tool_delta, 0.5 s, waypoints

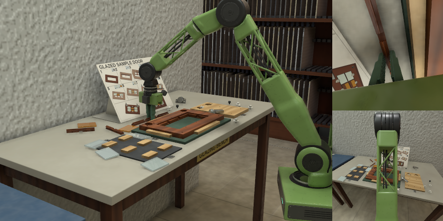R -72 512 1794, 0 100 0, 79 0 -62, 13. Base. Camera 497, 0 25 97, 100 0 0

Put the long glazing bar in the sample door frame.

R501507474500500500496 B500500500
